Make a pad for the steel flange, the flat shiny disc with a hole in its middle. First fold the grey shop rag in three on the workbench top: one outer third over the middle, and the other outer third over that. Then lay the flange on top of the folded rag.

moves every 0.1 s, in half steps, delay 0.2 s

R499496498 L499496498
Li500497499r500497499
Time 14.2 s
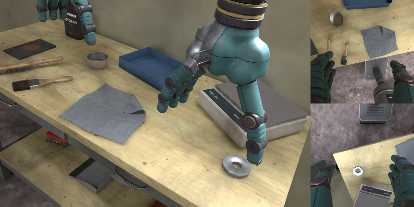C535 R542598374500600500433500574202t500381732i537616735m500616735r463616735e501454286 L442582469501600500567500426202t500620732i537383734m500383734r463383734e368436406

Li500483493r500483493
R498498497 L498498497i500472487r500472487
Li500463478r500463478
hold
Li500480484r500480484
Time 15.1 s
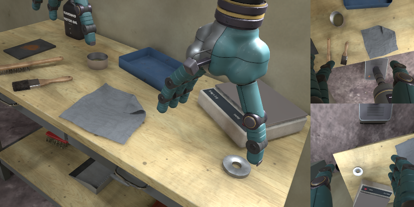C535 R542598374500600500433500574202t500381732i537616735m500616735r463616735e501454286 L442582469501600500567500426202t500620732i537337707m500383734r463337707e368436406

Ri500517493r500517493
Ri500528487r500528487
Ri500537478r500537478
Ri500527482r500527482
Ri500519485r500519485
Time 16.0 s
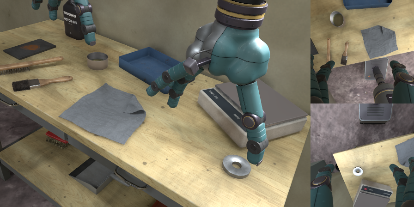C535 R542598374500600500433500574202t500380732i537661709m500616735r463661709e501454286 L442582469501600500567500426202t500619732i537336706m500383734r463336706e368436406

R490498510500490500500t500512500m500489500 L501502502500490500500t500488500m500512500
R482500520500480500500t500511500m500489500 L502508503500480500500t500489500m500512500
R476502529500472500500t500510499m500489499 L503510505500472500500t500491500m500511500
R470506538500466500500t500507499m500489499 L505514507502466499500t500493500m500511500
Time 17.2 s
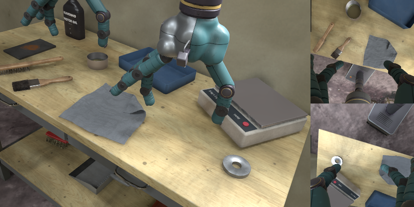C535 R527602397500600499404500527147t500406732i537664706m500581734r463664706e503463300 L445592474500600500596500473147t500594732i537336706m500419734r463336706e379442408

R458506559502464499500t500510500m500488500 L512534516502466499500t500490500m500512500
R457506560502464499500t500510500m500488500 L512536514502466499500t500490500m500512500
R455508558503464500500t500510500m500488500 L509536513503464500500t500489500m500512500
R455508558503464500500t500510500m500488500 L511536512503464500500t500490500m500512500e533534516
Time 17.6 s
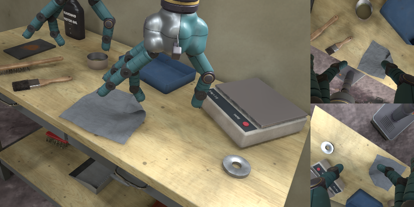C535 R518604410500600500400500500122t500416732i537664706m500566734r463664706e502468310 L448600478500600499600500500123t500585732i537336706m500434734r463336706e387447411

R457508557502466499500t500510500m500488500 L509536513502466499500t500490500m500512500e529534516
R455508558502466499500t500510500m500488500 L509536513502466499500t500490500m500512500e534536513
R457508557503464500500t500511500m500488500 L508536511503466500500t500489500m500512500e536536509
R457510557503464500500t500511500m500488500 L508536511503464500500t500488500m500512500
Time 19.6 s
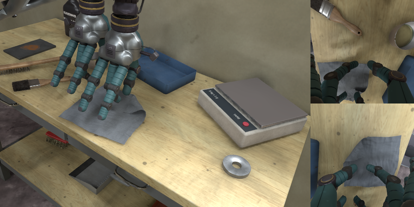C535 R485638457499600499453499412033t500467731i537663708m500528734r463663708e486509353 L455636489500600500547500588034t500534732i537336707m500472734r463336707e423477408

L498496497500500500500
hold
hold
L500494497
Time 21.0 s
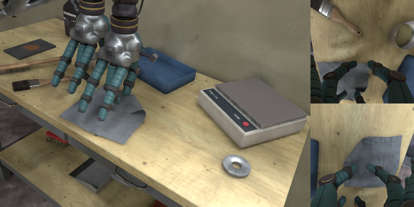C535 R485638457500600500453500412033t500468732i537664706m500529734r463664706e486509352 L455636489500600500547500588036t500534732i537335706m500469735r463335706e424477408

R497508500t500504501m500497501
R498508497t500502501m500500502
R498508497t500504501m500497501
R500508497t500506498i500498502m500490497r500498502
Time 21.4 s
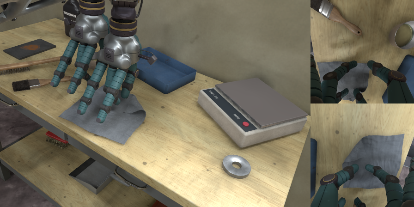C535 R484640458500600500453499412022t500473731i537664707m500523734r463664707e486511353 L455636489500600500547500588036t500534732i537335706m500469735r463335706e424477408

R500508497t500501500i500499500m500499500r500499500
R500506497t500501500m500501500
R500506497i500501499r500501499
R500506497i500504496r500504496
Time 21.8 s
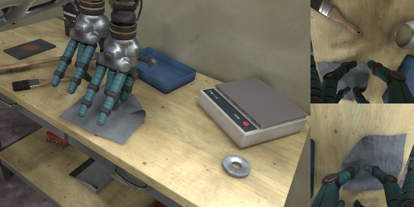C535 R484643458500600500453500412013t500477731i537662709m500518733r463662709e485512354 L455636489500600500547500588036t500534732i537335706m500469735r463335706e424477408

R499504496i500504496r500504496
R498502497i500506494r500506494
R498502497i500504496r500504496
R499504496i500504496r500504496
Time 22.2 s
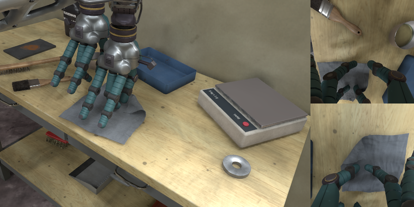C535 R484645458500600500453500412015t500477732i537658712m500520734r463658712e485513354 L455636489500600500547500588036t500534732i537335706m500469735r463335706e424477408

R499504496i500504496r500504496
R500504497i500504496r500504496
R499502498i500508493r500504496
R499496496r500504496
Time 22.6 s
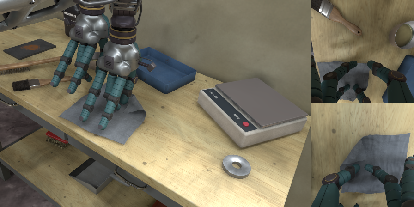C535 R484646458500600500453500412015t500477732i537656714m500520734r463656714e485514354 L455636489500600500547500588036t500534732i537335706m500469735r463335706e424477408

Rt500499501r500504497
Rt500499501i500506494r500506495
Ri500504496r500506495
Ri500504496r500506494
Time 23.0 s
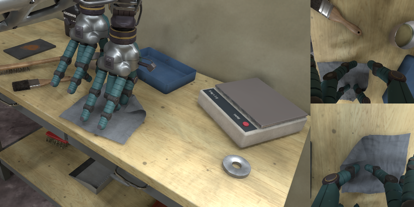C535 R484646457500600500453500412015t500477732i537661710m500520734r463654715e485514354 L455636489500600500547500588036t500534732i537335706m500469735r463335706e424477408

Rt500499500i500506495r500506494
R500496497r500506494
R506492501i500504496r500508492 Le510514498
R514490502502500499500t500499500i500500499
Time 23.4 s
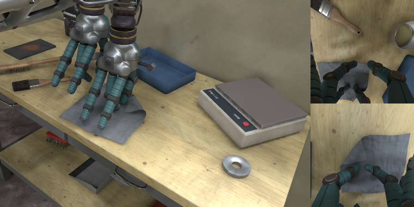C535 R484646457500600500453500412015t500477732i537663708m500520734r463655714e485514354 L455636489500600500547500588036t500534732i537335706m500469735r463335706e424477408

R521492502i500499501
R528496502
R534496503
R537496503
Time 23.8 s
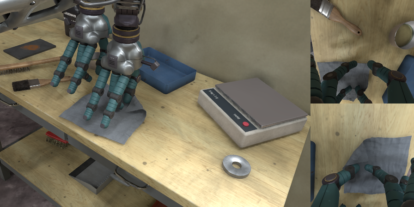C535 R488645459500600500453500412016t500476732i537665706m500520734r463656713e485514354 L455636489500600500547500588036t500534732i537335706m500469735r463335706e425477407

R540492504503500498500
R541490503505500497500
R543488502506500498500 Le514516495
R544486503506500498500 L504496495
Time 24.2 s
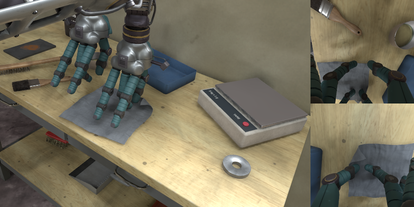C535 R496645460501600501454501411016t500476732i537664707m500520734r463656713e486518354 L455636489500600500547500588036t500534732i537335706m500469735r463335706e425477407

R545484505505500497500 L507498493e519520492
R545484505505502497500 L508496494e522522489
R545486505505502497500 L509498491e522522489
R545490505505500497500 L511498492e522524489
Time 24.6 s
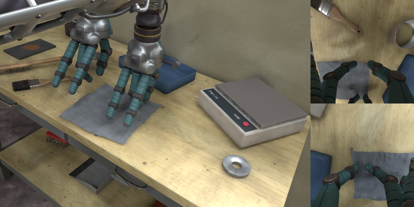C535 R505643462502600504454504411016t500476732i537664707m500520734r463656713e488518353 L456636488500600500547500588036t500534732i537335706m500469735r463335706e427478405

R543496506 L515500490e522524489
R541500503 L517498490e522524489
R534502503 L516500488e524526488
R527496503 L515500487e522524487
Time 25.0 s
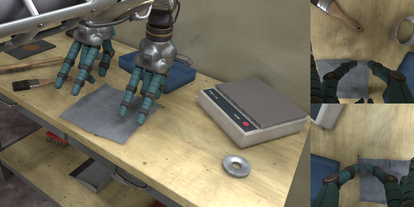C535 R515642463503600506454506412016t500476732i537664707m500520734r463656713e488521353 L459637487500600500547500588036t500534732i537335706m500469735r463335706e431481402

R512486499500500500500 L514498488
R499474496497500500500t500495500m500505500 L513498491
R488472489496500501500t500490500m500511500 L509498491
R482476485494500502500 L507498493
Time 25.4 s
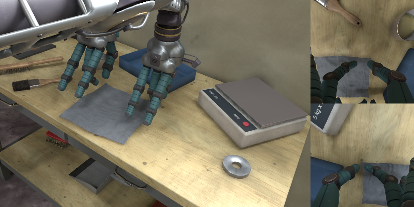C535 R520641464502600505454506412016t500476732i537664707m500521734r463656713e486525355 L463637485500600500547500588036t500534732i537335706m500469735r463335706e434483399

R481484484494500502500 L507496495
R481490484494500502500 L505496497
hold
L500496497
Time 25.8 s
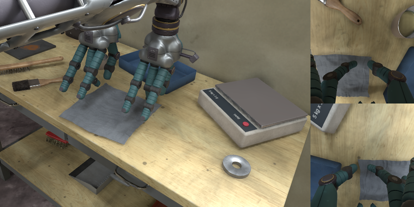C535 R517638462501600501454502411036t500467732i537664707m500531734r463656713e485523356 L464638484500600500547500588036t500534732i537335706m500469735r463335706e435484398

hold
hold
R498496494
R498496494
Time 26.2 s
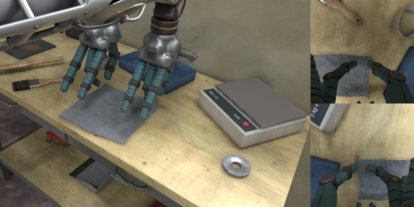C535 R516637461501600500454500411036t500467732i537664707m500531734r463656713e484523356 L465638485500600500547500588036t500534732i537335706m500469735r463335706e435484398

R496506491 L503506498
R490520485501502502500 L509518499
R487528485 L510528498
R490526490 L509526499
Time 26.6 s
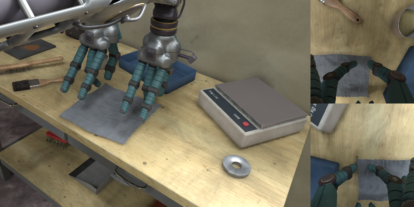C535 R515639460501600500453500412036t500467732i537664707m500531734r463656713e485523356 L465639485500600500547500588036t500534732i537335706m500469735r463335706e435484398

R494522492 L503522498
R497520492 L500516497
R498514494 L499514496
R499510496 L499512496
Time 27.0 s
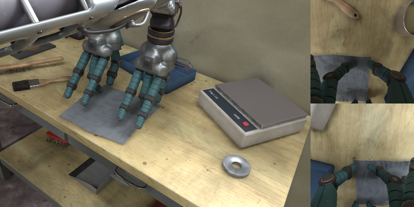C535 R514645459500600500453500412036t500467732i537664707m500531734r463656713e487524354 L467645485500600500547501588036t500534732i537335706m500469735r463335706e437490400

R499510496 L499514496
R499514496 Lt500501500
R499516496m500500501 L499514496
R499516496t500501500 Lt500500501m500501500
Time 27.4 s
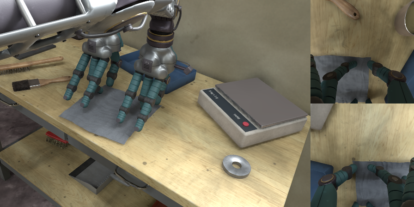C535 R514647459500600501453501412036t500467732i537664707m500531734r463656713e486526355 L467646485500600501547499588036t500533732i537335706m500469734r463335706e437490400

R499518496t500504501m500497501 L499516496t500497501m500504501
hold
Rm500502501 Lt500496501
Rt500505500 L498516494498500501500t500496500m500504500
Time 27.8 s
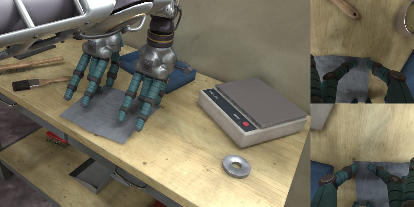C535 R514647459500600501453501412033t500469732i537664707m500530734r463656713e486526355 L467646485500600501547499588033t500532732i537335706m500471734r463335706e437491400

Rt500505500 Lt500495500m500504500
Rt500505500 Lt500495500m500504500
Rt500505500 Lt500495500m500504501
Rt500505500 Lt500495500m500503501
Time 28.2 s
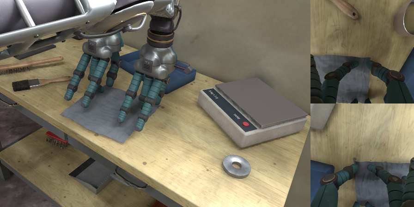C535 R514647460501600502453502412030t500472732i537664707m500531734r463656713e486526355 L467646486501600502547498588026t500529732i537335706m500475734r463335706e437490400

Rt500505500 Lt500495500m500503501
Lt500494500m500504501
Rt500504500 Lm500504501
Rt500504500 Lt500494499m500504500
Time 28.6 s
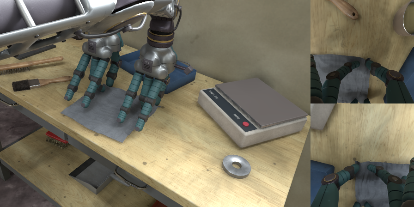C535 R514647460501600502453502412027t500475732i537664707m500531734r463656713e486526355 L467646486501600502547498588020t500528732i537335706m500480734r463335706e437490400

Rt500504500 Lt500494499m500505500
Rt500504500 Lt500494499m500504500
Rt500504500 L495514489m500504501
Rt500504500 L495516489t500494500m500504501
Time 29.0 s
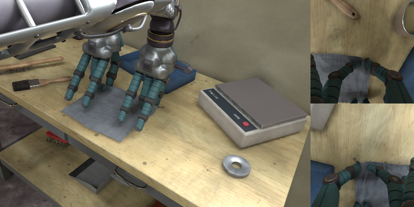C535 R514647460501600502453502412024t500478731i537664707m500531734r463656713e486526355 L467646486501600502547497588012t500526732i537335706m500485734r463335706e437490400

Lm500504501
Rt500504501 Lt500495500m500504500
Lt500494499m500499500
Rt500504500 Lt500494499
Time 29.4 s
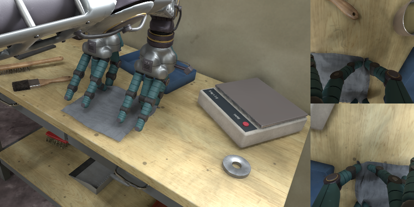C535 R514647460501600502453502412021t500481731i537664707m500530734r463656713e486526355 L467646486501600502547498588005t500523733i537335706m500490735r463335706e437490400

Rt500505500 Lt500494499
Rt500505500
Lt500494500
Rt500504500
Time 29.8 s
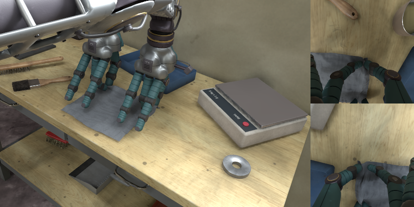C535 R514647460501600502453502412018t500484732i537664707m500531734r463656713e486526355 L467646486501600502547497588003t500521732i537335706m500490734r463335706e437490400

Rt500504500 Lt500494500
Rt500504500 L494518487t500493499
Rt500504501 Lt500493499
Lt500493499
Rt500505498i500499501m500492498r500506495 Lt500493499
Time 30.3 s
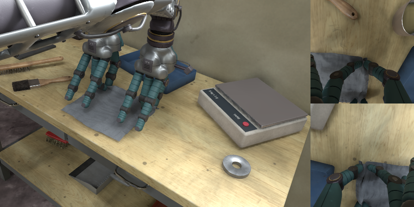C535 R514647460501600502453502412014t500489731i537664707m500531734r463656713e486526355 L467646486502600503547497588003t500519733i537335706m500488735r463335706e437490400

Rt500513493i500494505m500477492r500502498 Lt500493499
Rt500520489i500489509m500466486r500496503 L494518487t500493499
Rt500518491i500489509m500472488r500489508 Lt500493499
R496516491i500490508m500473489r500490508 L494516487t500492499
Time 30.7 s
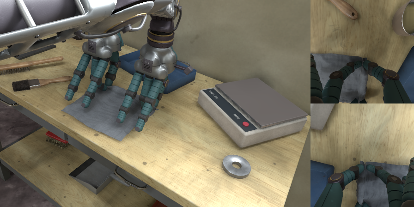C535 R514647460501600502453502412007t500492731i537664707m500528733r463658712e486526355 L467646486502600503547497588002t500517733i537335706m500488735r463335706e437490400

Ri500490507r500490507
R496518491i500489507r500489507 Lt500495498i500501500m500505498r500501500
Ri500489507r500490506 L495518489t500486494i500504504m500519492r500504504
Ri500489507r500490506 Lt500478489i500508507m500532484r500508507
